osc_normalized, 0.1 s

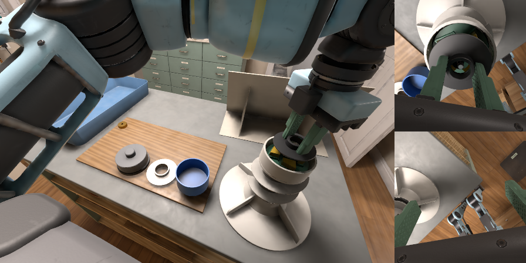R 439 -332 308, 0 0 -100, -57 -82 0, 110. L 484 -65 252, 0 1 -100, -81 -58 0, 33. Base. Head 23 42. Camera 206 32 474, 69 28 -67, 38 -92 0

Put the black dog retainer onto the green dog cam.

[0.000, 0.000, 0.000, 0.000, 0.000, 0.000, -1.00, 0.002, 0.004, -0.006, 0.000, 0.000, 0.000, 0.55, 0.000, 0.000, 0.000, 0.000, 0.000]
